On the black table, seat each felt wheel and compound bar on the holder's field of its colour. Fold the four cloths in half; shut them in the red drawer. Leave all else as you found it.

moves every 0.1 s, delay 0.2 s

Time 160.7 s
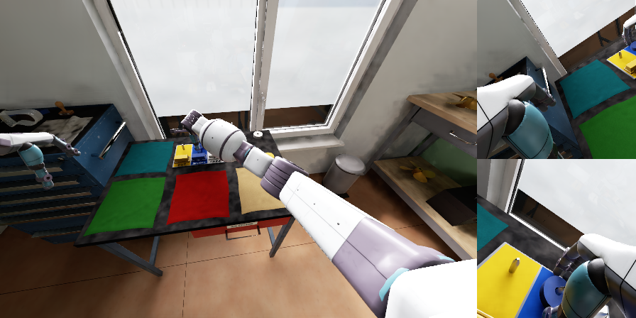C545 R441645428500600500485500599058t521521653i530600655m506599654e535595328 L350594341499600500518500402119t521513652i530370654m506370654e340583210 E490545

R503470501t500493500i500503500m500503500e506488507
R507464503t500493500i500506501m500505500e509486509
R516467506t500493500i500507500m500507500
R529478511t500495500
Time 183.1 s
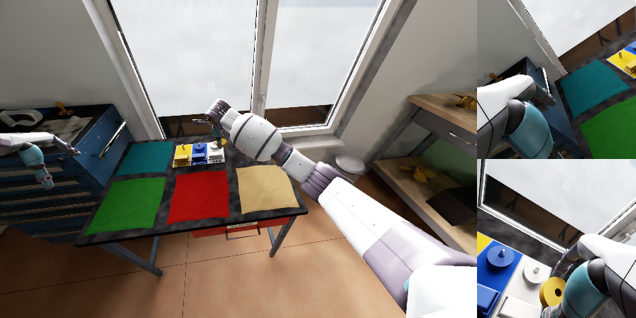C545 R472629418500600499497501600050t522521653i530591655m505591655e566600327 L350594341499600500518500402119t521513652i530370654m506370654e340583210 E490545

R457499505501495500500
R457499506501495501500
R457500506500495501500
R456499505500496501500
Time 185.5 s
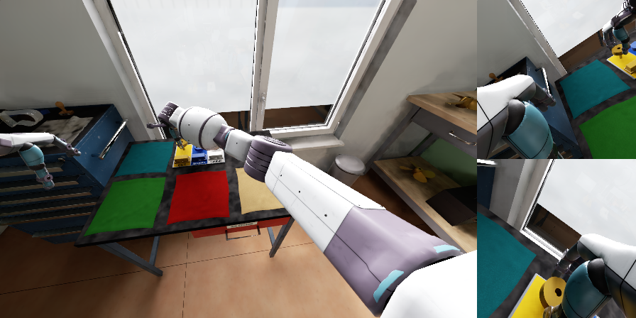C545 R418636425500600500478500598050t521521653i530591655m506591655e520577333 L350594341499600500518500402119t521513652i530370654m506370654e340583210 E490545

R500505500e501495502
R500506500e501496502
R500506500e500496502
R500505500e500496502
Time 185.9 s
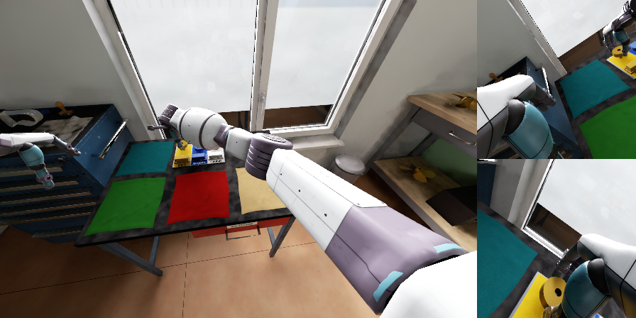C545 R418638425500600500478500598050t521521653i530591655m506591654e520575334 L350594341499600500518500402119t521513652i530370654m506370654e340583210 E490545

R500505500e500495502
R501505500e500496502
R500506500e499496501
R500505500e499496501
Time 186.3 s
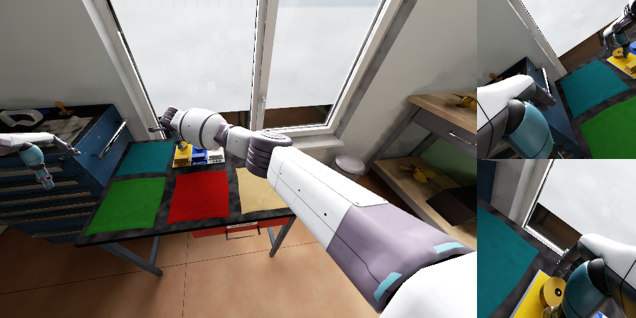C545 R418640425500600500478500598050t521521653i530591655m506591654e520574335 L350594341499600500518500402119t521513652i530370654m506370654e340583210 E490545

R500506500e499496501
R500505500
R500505500
R500505500
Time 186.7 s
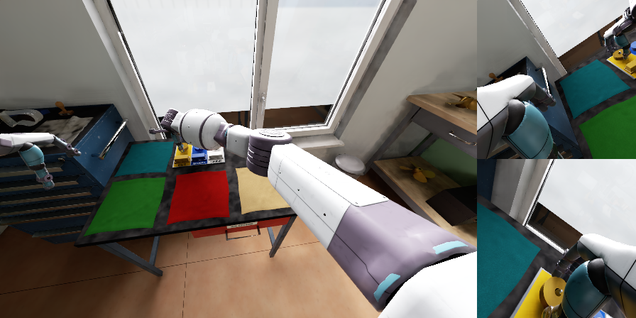C545 R418643425500600500478500598050t521521653i530591655m506591654e520572335 L350594341499600500518500402119t521513652i530370654m506370654e340583210 E490545

R500505500
R500503500
R500502500
hold
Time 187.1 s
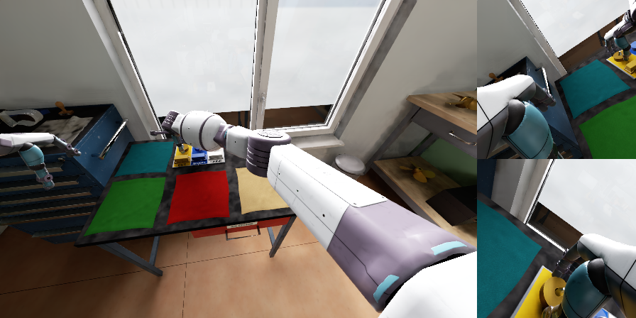C545 R418645425500600500478500598050t521521653i530591655m506591654e520573335 L350594341499600500518500402119t521513652i530370654m506370654e340583210 E490545

hold
Rt501509499i500494499m500497499
Rt500499500i500499500m500499500
Ri500501500m500501500
hold
Rt500500499i500501500m500501500
Rt500499500i500501500m500502500
Rt500496500i500506500m500506500
Rt500493500i500510500m500509500
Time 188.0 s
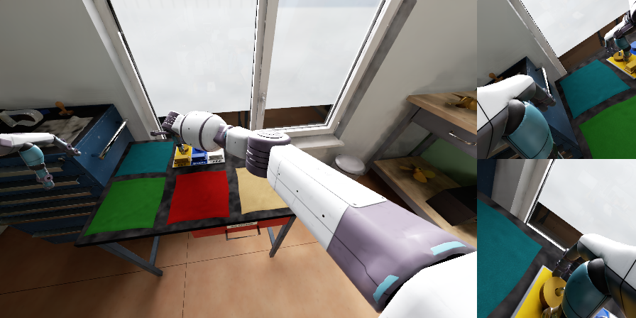C545 R418645425500600500478500598054t521519653i530593655m506592654e519573335 L350594341499600500518500402119t521513652i530370654m506370654e340583210 E490545

Rt500495500i499509500
Rt500499500i499507500
Ri500501500m500501500
Ri500499500
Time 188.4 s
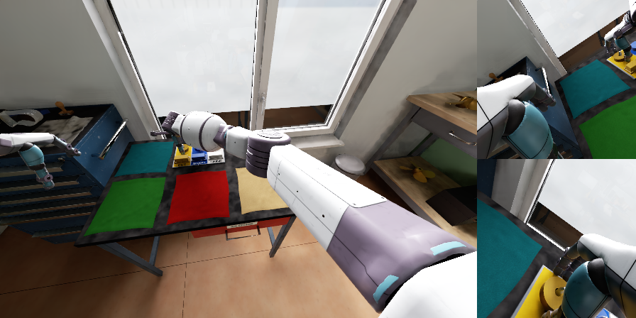C545 R418646425500600500478500598068t521513653i530602655m506601655e519573335 L350594341499600500518500402119t521513652i530370654m506370654e340583210 E490545

Ri500498500
Ri500498500
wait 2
R500497500 L503501500t500497501i500503501m500503500
R500492500 L506502500t500494501i500507501m500507500
R500484500 L512504501t500490501i500510501m500510500
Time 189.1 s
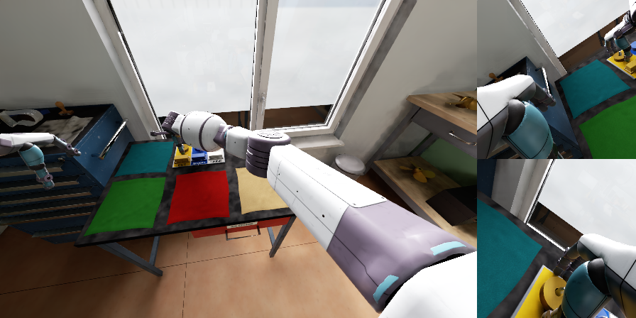C545 R418646425500600500478500598067t521514653i530601655m506601655e519573335 L350594341499600500518500402119t521513652i530370654m506370654e340583210 E490545

R501478500 L517506501t500489501i500510500m500511500
R502469499 L524509502t500489500i500510500m500511500
R504464495t500502500i500498500m500498500e515483510 L529510502500501500500t500489500i500510500m500511500
R511468487i500499500m500499500 L532511503t500490500i500510500m500511500
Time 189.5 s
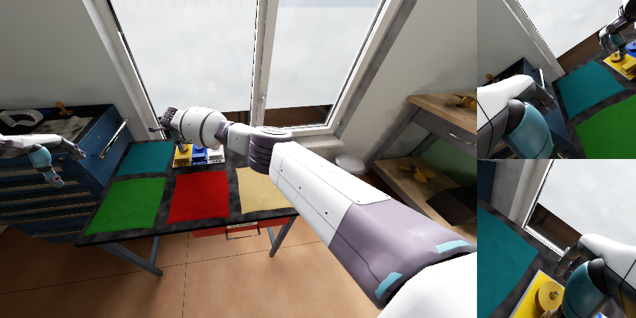C545 R419639425500600500478500598067t521514653i530601655m506601655e521571336 L356596341499600500518500402100t522502654i530383655m506381654e341585211 E490545

R519478479t501507500i500496500m500498500 L533511502t500490500i500511500m500511500
R525489473t500502500i500498500m500498500 L533511503t500489500i500511500m500511500
R527496470499501500500t500504500i500496500 L533511503t500491500i500504500m500505500
R528501469t500499500i500500499e540505503 L532511502t500498500i500504500m500505500
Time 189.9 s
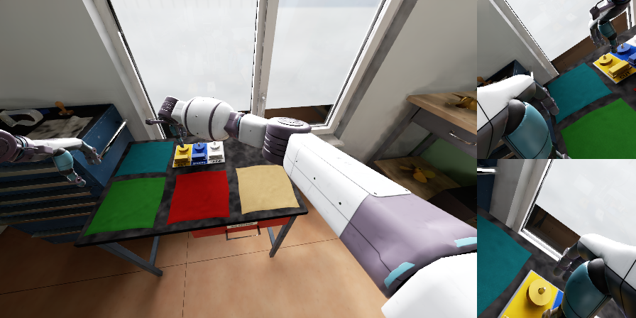C545 R424627419499600501478499598061t522518653i530599655m506600655e532566340 L369601342499600501517501401074t522490654i530396655m506395654e343589214 E490545

R527501469499501499500e538503502 L532512502t500498500
R527501469499501499500i500501500e536503500 L532511502500501500500t500500499m500501500
R527502469t500499500e535505499 L532512502t500493499i500506499m500503499
R527500470e534504498 L532511503t500499500i500501500m500501500
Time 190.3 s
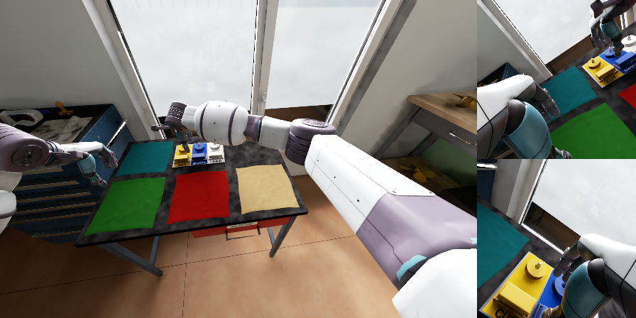C545 R435626406499600501480499598059t522518653i530598654m506599655e549568341 L382605343499600501517501402063t522484654i530401655m506401655e346594218 E490545

R528502469498501499500e533504497 L533512503499501499500
R527501469e532504496 L532511503
R527501469499501500500e531503495 L532511502m500499500
R527501468499501500500e530503494 L532512502
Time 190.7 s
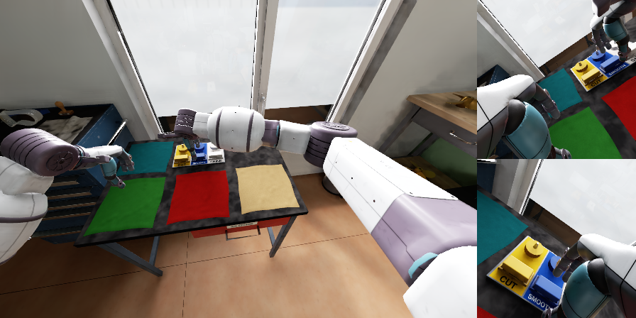C545 R446626394500600501481499598060t522518653i530598655m506598655e564570341 L395610344500600500516500401059t522482653i530403655m506402654e350601223 E490545

R527501469e529502494 L532511502500501500500
R527502469499501499500e528503493 L532512502
R528502469e528503492 L531513503
R527500469499501499500e527502492 L531514503
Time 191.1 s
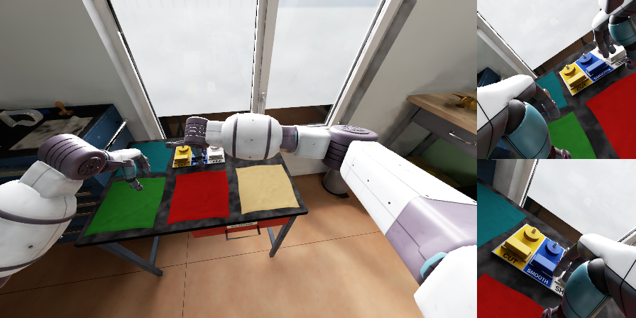C545 R457626381499600501482499598060t522518653i530598655m506598655e577571338 L409615345500600500515500401060t522482653i530402655m506401654e356607229 E490545

R527501469e527502492 L530517502
R527501469499501500500e526502491 L527520502
R527502470e526502490 L525522503
R526508470499501499500e524505489 L521526503
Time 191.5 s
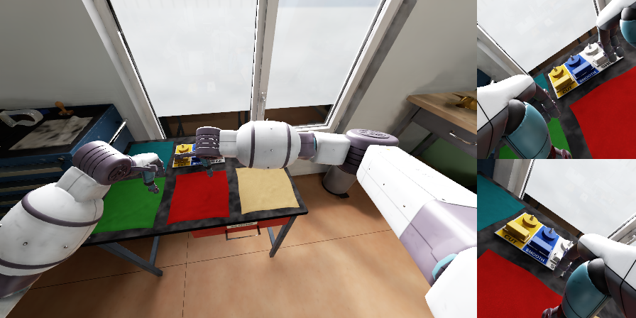C545 R469626368499600501483499599060t522518653i530598655m506598655e588573335 L421621346500600500515500401060t522482653i530402655m506401654e362613234 E490545

R524515473498501499500e521508488 L517529502
R516525481e515512489 L512532502
R509534489e508515491 L508532501
R503535496e502515493 L503529500
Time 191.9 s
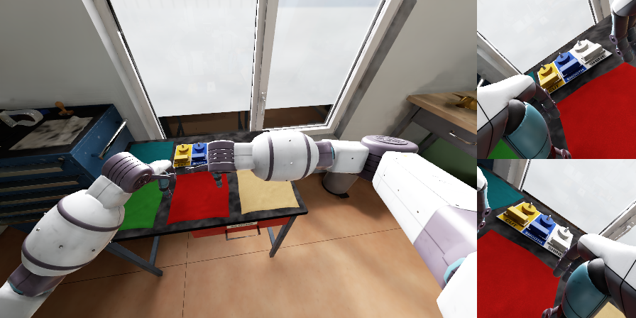C545 R479630357499600500485500599060t522518653i530598655m506598655e599575330 L429632348500600500515500401060t522482653i530402655m506401654e368619235 E490545

R501528499e500512495 L500523500
R500517500 L500515500
R500511499 L500510499
R500505500
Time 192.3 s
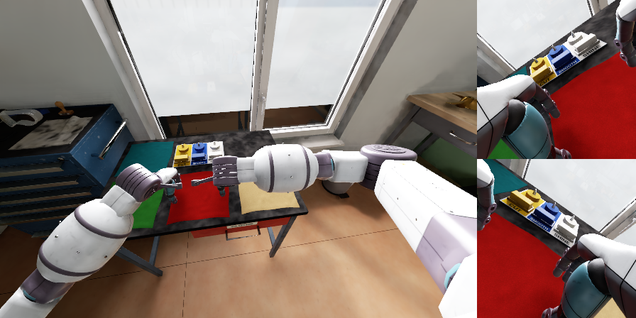C545 R480642355500600499485501599060t522518653i530598655m506598655e601580327 L431643348500600500515500401060t522482653i530402655m506401654e371622232 E490545

L500501500
hold
hold
R500502500 L500502500
R500505500 L500505500
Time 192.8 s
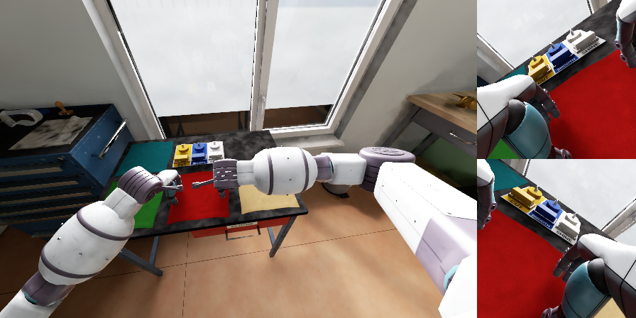C545 R480644355500600499485501599060t522518653i530598655m506598655e601582327 L431644348500600500515500401060t522482653i530402655m506401654e371623230 E490545

R500507500 L500507500
R500508500 L500508500
R500507500 L500507500
R500506500 L500506500
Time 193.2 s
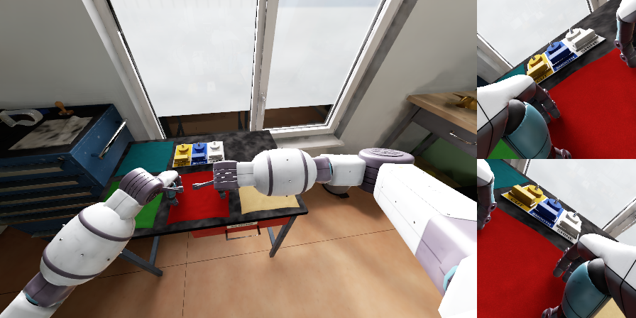C545 R480646355500600499485501599060t522518653i530598655m506598655e601582326 L431646348500600500515500401060t522482653i530402655m506401654e371624230 E490545

R500505500
R500504500500500500500 L500504500i500499500
hold
Ri500501500 Lm500500501
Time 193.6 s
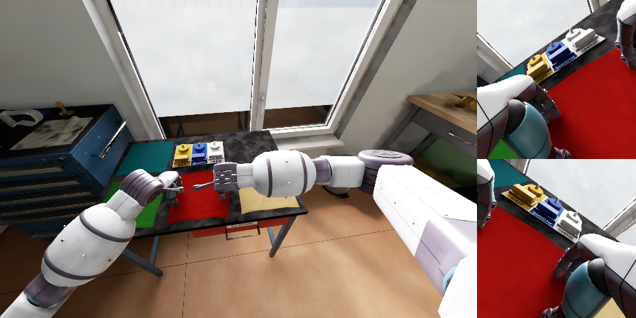C545 R480648356500600500485500599060t521518653i530598655m506598654e601584326 L430647348500600501515501401060t521482653i530403655m506402654e371624230 E490545

hold
L500503500i501499500
R500503500t500501500i500499500 Lt500499500i501500500
Rt500506500i500496500m500499500 Lt500495500i500503500m500501500
Rt500510499i500493499m500497500 Lt500490499i499507499m500503500
Rt501514498i500492499m500496499 Lt501487498i499508499m500504499
Rt501519497i500489498m500492499 Lt501482497i500511498m500507499
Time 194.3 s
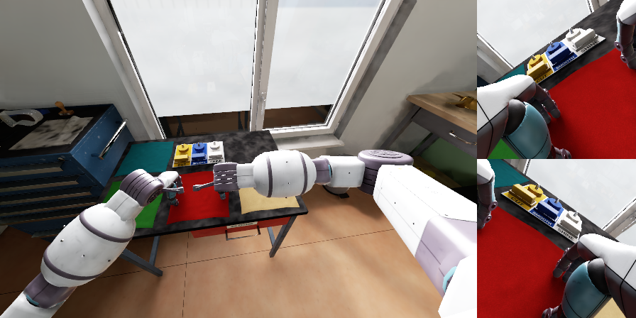C545 R480647355500600500485500599059t521518653i530596655m506598654e601584326 L431647348500600501515501401058t521481653i530404655m506402654e372624230 E490545

Rm500492499 Li500509499m500508499
R500503499t500511498i500492499m500491499 L500503499t500489498i500509499m500508499
Rt500504500m500493500 Lt500495500m500508500
R500503498t500499501i500499501 Lt500500501i500501500
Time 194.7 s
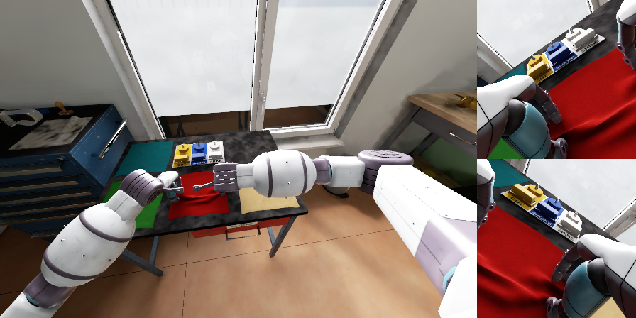C545 R480648355500600500485500599032t523537651i530585653m506594653e601584326 L431647348500600501515501401033t523464651i530415653m506406653e372624229 E490545

Rt499496502i500501501 L500503499t499504502i500498501
R501504499t499495501i500502501m500496500 L500504499t499505501m500505500
Rt499495501 Lt499505501
hold
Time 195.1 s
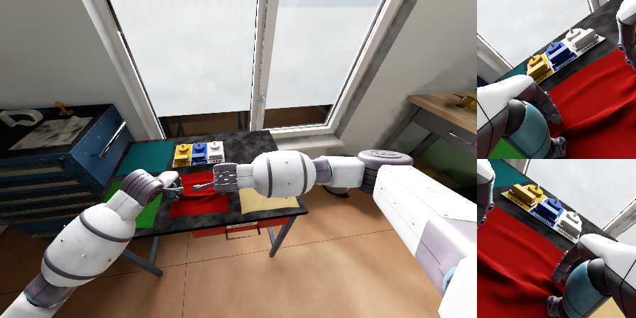C545 R480648356500600501485499599029t522537651i530583653m506591654e601584326 L430647348500600501515501401029t522463652i530417653m506409654e372624229 E490545

R500504498t499494502i500503501m500497501 Lt500506501i500497500m500503500
Rt499494502 Li500497501
Rt499493502i500503501 Lm500503501
Rt500499500i500499500m500499500 Lt500503501i500498500m500499500
R501504498t500504499i500496499m500498499 L500504498t500496500i500502500m500502500
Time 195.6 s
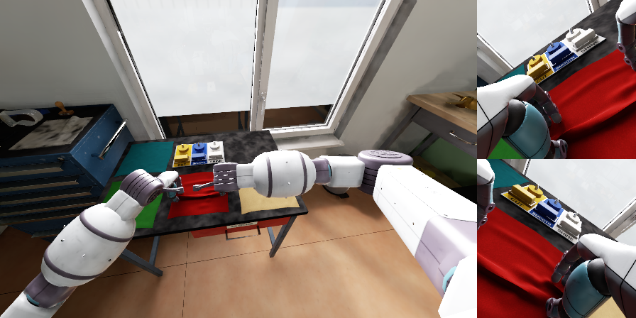C545 R480647356500600501485499599033t522534653i530585654m505590655e601584326 L430647348500600501515501401035t522467652i530414654m506410654e372624229 E490545

Rt501508499i500494499m500496499 Lt501488498i500507499m500504499
Rt500506499 L500503499t501483496i500511498m500507499
Rt501511498i500494499m500494499 Lt502479494i500513496m500510498
Rt501514496i500493498m501494499 Li500510497m500510498
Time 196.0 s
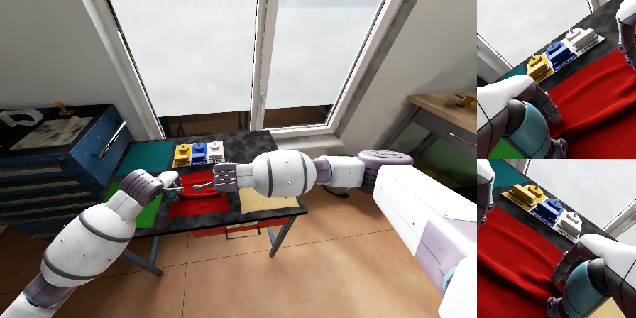C545 R480648355500600500485500599029t522536652i530581654m505590654e601584326 L430647348500600501515501401028t522462652i530418654m506409654e372624230 E490545

Rt502517495i500490497m501492498 L500503500t501489497i500508498m500508498
Rt501512496 L500503499t500495499m500506499
R500503498t500506498i500496499m500494499 Lt500497500i500503500m500504500
Rt499500501i500499500 L500503499t499499500
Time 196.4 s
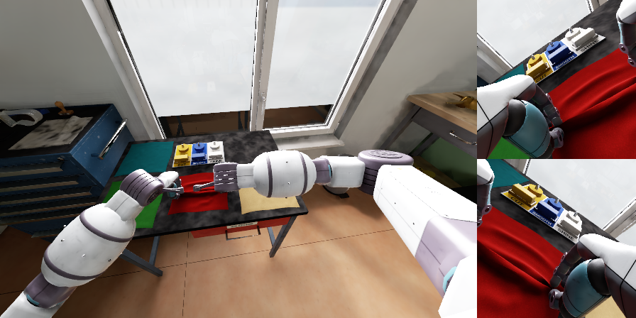C545 R480648355500600500485500599006t523552648i530572651m506583653e601584326 L431647348500600500515500401004t524447648i530428651m506418652e372624229 E490545

R500503499t499497502i500500501m500498501 Lt499502502i500501501m500502501
Rt499495503i500501502m500499501 Lt499505502i500499501
Rt499494503i500502502 Lt499506502i500498501m500501501
R500504499t499494502i500503501 Lt499506502i500497501
Rm500499501 Lt499505502
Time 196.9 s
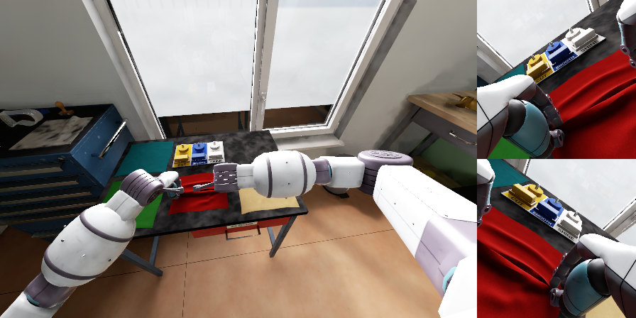C545 R480648356500600500485500599006t522550650i530572653m506581653e601584326 L430647348500600501515501401006t523450650i530428653m506419653e372624229 E490545

Rt500496501i500503501 Lt500506502i500497501m500502501
Rt500499501i500500501m500498501 Lt499507502i500495501m500498501
Rt501505499i500497500m500497500 Lt500501501i500499501m500500501
R500504499t501507498i500496499m500496500 Lt500494498i500504499m500501499
Lt501490497i500507498m500503499
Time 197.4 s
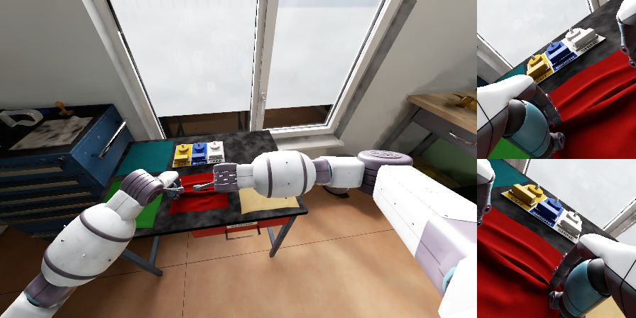C545 R480648356500600501485499599010t522547651i530573653m506580653e601584326 L430647348500600501515501401011t522454652i530425653m506419654e372624230 E490545

R500503498t501510497i500492498m500494499 L500504499t502484494i500511496m500506498
Rt502515494i500489496m500492498 Lt502484494i500513496m500506499
R501504498t502516494i500488496 Li500512496m500506498
Rt502516493i499487495m500493498 Lt501486495m500504499
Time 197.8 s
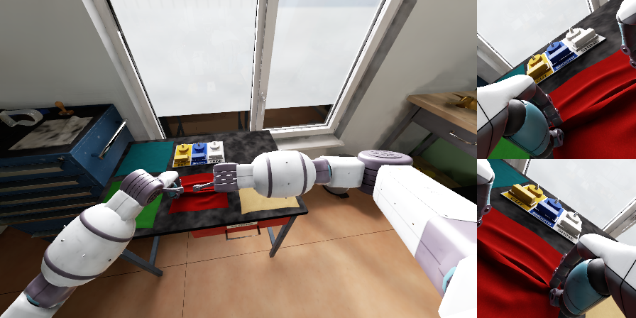C545 R480648356500600501485499599003t523551650i530570653m506579654e601584326 L430647348500600501515501401003t523447650i530428653m506420653e372624229 E490545

Rt502517493m500494498 Lt502486494i499514495
Lm500502500
Rt502517493i500486495 Lt502486494i499515495m500502500
Rm500495499
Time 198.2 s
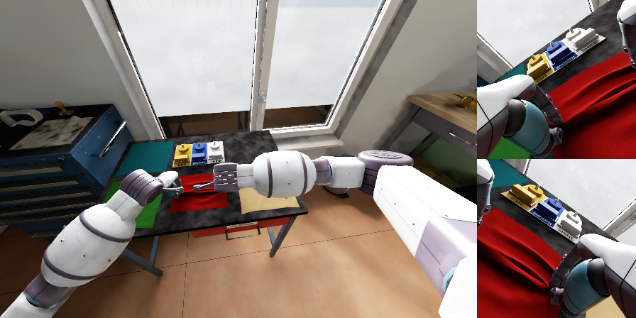C545 R480648356499600500485499599000t522553650i529570653m506574653e601584326 L430647348500600501515501401000t523445649i530427653m506426652e372624229 E490545

Lt502485494m500502499
Rt502517493 Li500516495
Ri499485495m500495498 Lm500502500
Rt502518493 Lm500502500
Lt502484493i499516494m500503499
R501503499i499485494m500495498 L501504499t502483493
R501502499t502519492 L501502499i499517494
R501498499m500495498 L501498499
R501493499i500484494 L501494500
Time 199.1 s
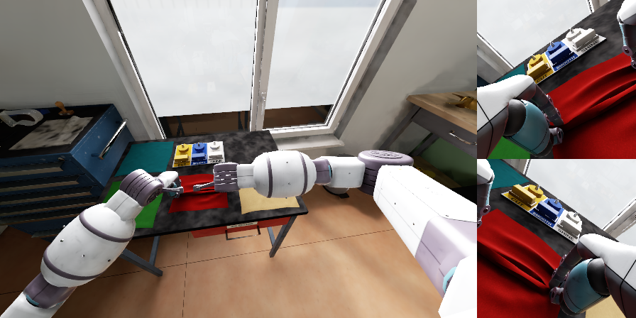C545 R480648356499600500485499599000t522553651i530570654m506572653e601584326 L430647348500600501515501401000t522445650i530428654m506429651e372624229 E490545

R500487500 L500487500m501502500
R500482500t503519492m501497499 L500482500
R500480500e500489504 L500479500t502482493
R500479500e500488505 L500479501m500503499
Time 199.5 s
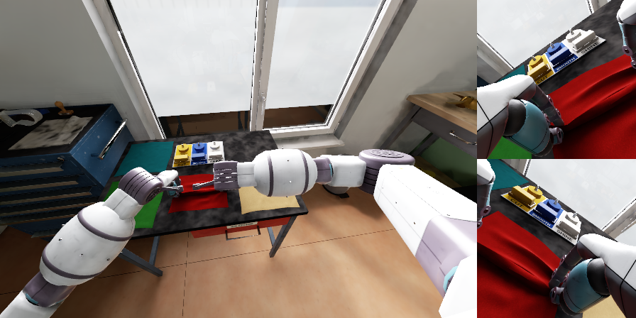C545 R480645355500600500485500599000t521554651i530569654m506569651e601583326 L431644348500600500515500401000t522445650i530428654m506429651e371623230 E490545

R500479501t503519492e499488505 L500479500i499517493
R500480500 L500480500t502482492i499518493
R500479501 L500479500
R500479500m500497499 L500480500m500503499
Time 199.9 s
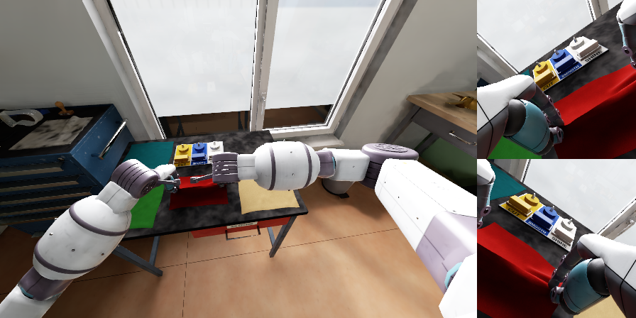C545 R480637355500600500485500599000t521554651i531569654m506569652e601579328 L431636348500600500515500401000t522445651i530427655m506429652e371622234 E490545

R500480500i499484493 L500479500
R500479500 L500479501
R500481500e499488505 L500482501
R500484500 L500485500i498519493
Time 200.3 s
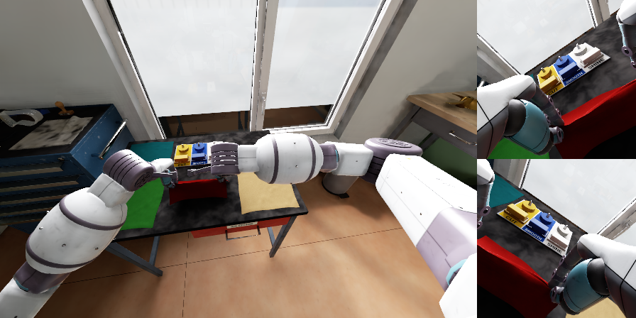C545 R480628355500600500485500599000t521554651i531569654m506569652e601576329 L431627348500600500515500401000t523445651i531428655m506430652e370620238 E490545

R500489500i498485494 L500489500
R500492500 L500492500
R500496500 L500495500t503481492
Lm500503499
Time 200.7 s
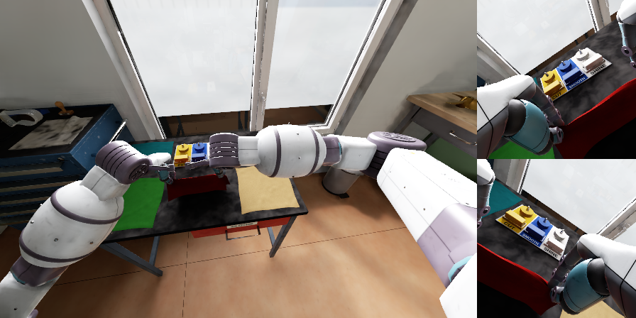C545 R480621355500600500485500599000t521555651i531568654m506569652e601572331 L431621348500600500515500401000t522445651i530428655m506430652e370618242 E490545

Lt503481492
hold
hold
hold
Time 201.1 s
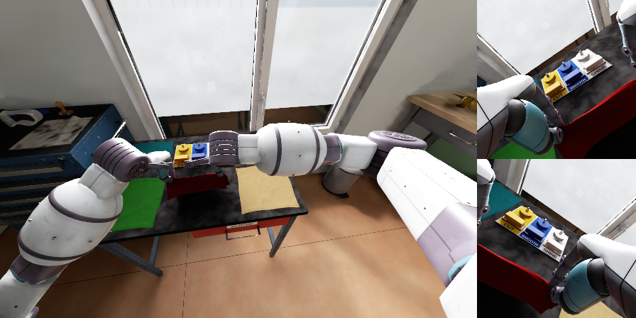C545 R480620355500600500485500599000t521555651i531568654m506569652e601571331 L431619348500600500515500401000t522445651i529428655m506430652e370618242 E490545

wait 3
R499500502 L500501502
R499500504 L499501504
R499501507 L499501507
R499502510 L499501510
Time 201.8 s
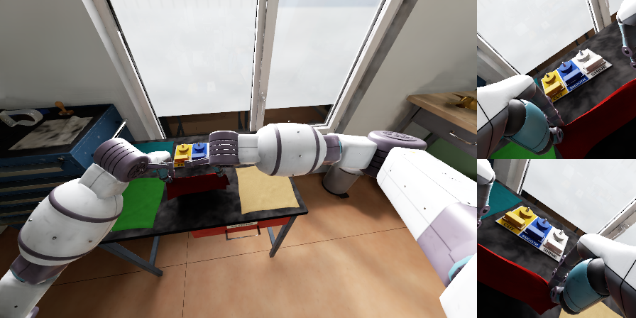C545 R480620355500600500485500599000t521555651i531568654m506568652e601571331 L431619348500600500515500401000t522445651i529428655m506430652e370618242 E490545

R498502514 L498501514500501500500
R497502516 L497502516
R497504516 L497505516
R498508512e497500501 L498509512
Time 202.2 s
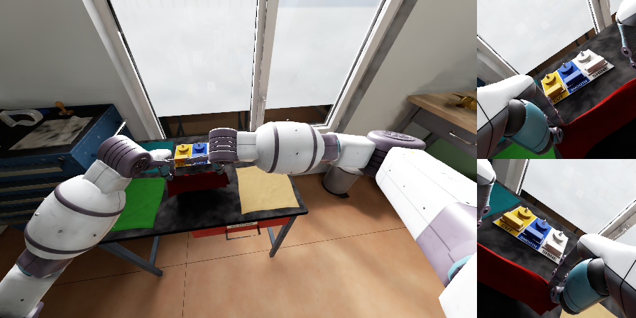C545 R480620359500600500485500599000t521555651i531568654m506568652e600571331 L430620352500600500515500401000t522445651i529428655m506430652e371618245 E490545

R499511503501501500500e499502500 L500511502
R501512493 L501512492
R502513486 L502513487e495502485
R502513485 L502512486
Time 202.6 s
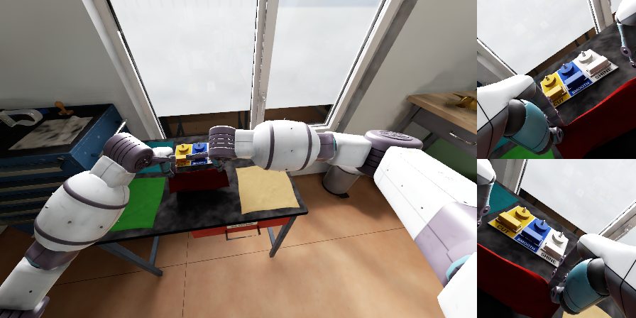C545 R479623364500600500485500599000t521555651i531568654m506568652e599571331 L429623357500600499514499401000t522445651i529428655m506430652e372618246 E490545

R502513486 L502512486
R502513486 L502513486
R502512486 L502513486
R502512486 L502512486
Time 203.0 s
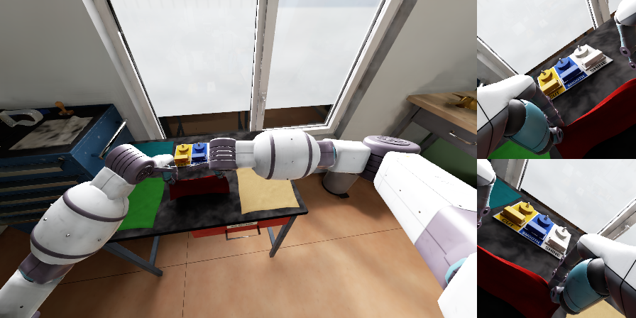C545 R480629359500600500486500599000t521555651i531568654m506568652e600575330 L430628351500600500514500401000t522445651i529428655m506430652e370619240 E490545

R502512486 L502511486
R502513486e501505497 L502512486
R502512487 L501513486
R502512486 L501512486
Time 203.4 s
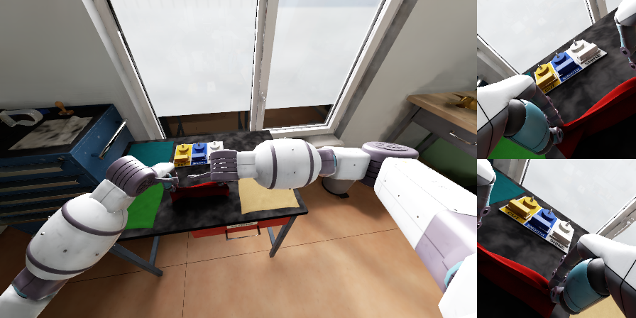C545 R480634353500600500486500599000t521555651i531568654m506568652e601579328 L431633346500600500514500401000t522445651i529428655m506430652e370621234 E490545

R502513485 L502512485
R502512486 L502512485
R503512486 L502512486
R503512486 L502511486
